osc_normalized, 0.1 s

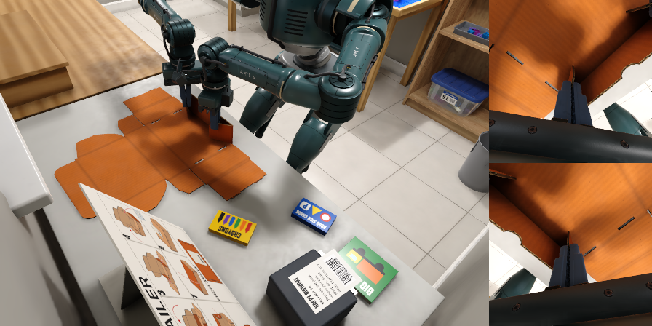R 421 -64 62, 0 0 -100, 87 -50 0, 2. L 418 69 62, 0 0 -100, -87 -50 0, 2. Base. Camera 861 638 653, -49 -49 -72, -74 67 5

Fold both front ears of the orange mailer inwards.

[0.039, -0.047, -0.001, -0.002, 0.005, -0.311, 1.00, 0.039, 0.047, -0.001, 0.000, 0.003, 0.295, 1.00, 0.000, 0.000, 0.000]
